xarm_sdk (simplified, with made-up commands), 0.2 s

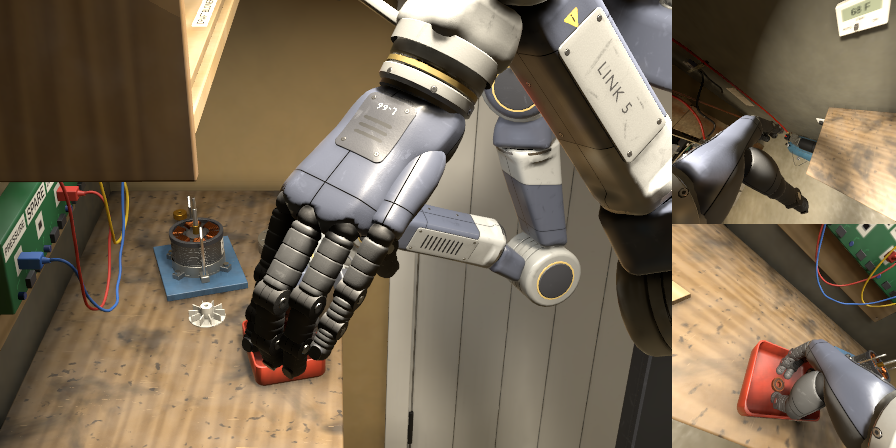R 414 -273 879, 0 0 -100, 87 -50 0, 27, tips 15 26 124, 24 67 126, 7 68 125, -10 40 65, -22 40 57. L 626 280 1352, 4 -9 -100, -93 -36 -1, 96, tips 15 12 123, 21 -106 124, 4 -106 125, -13 -107 122, -28 -104 102. Base. Camera 851 721 1678, -40 -78 -48, -89 46 0
right.set_servo_cartesian([413.9, -273.4, 878.7, -179.9, 0.0, 60.2])
right.set_gripper_position(237)
right.move_thumb(14.8, 25.6, 124.2)
right.move_index(23.7, 67.0, 125.5)
right.move_middle(6.5, 67.6, 125.4)
right.move_ring(-9.9, 39.6, 65.0)
right.move_little(-21.5, 39.6, 57.5)
left.set_servo_cartesian([626.3, 280.1, 1352.2, -179.6, -5.4, -68.8])
left.set_gripper_position(850)
left.move_thumb(15.1, 12.0, 123.1)
left.move_index(21.1, -105.6, 124.2)
left.move_middle(4.0, -106.2, 125.3)
left.move_ring(-12.5, -106.9, 121.5)
left.move_little(-28.1, -104.4, 102.2)
base.move(0.0, 0.0, 0.0)

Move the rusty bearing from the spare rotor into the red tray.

right.set_servo_cartesian([413.7, -273.4, 885.8, -179.9, 0.0, 60.2])
right.set_gripper_position(231)
right.move_thumb(14.7, 25.3, 124.6)
right.move_index(23.1, 66.9, 125.5)
right.move_middle(6.5, 67.5, 125.5)
right.move_ring(-9.8, 39.6, 65.6)
right.move_little(-21.7, 39.6, 59.0)
left.set_servo_cartesian([626.4, 280.0, 1352.2, -179.6, -5.4, -68.8])
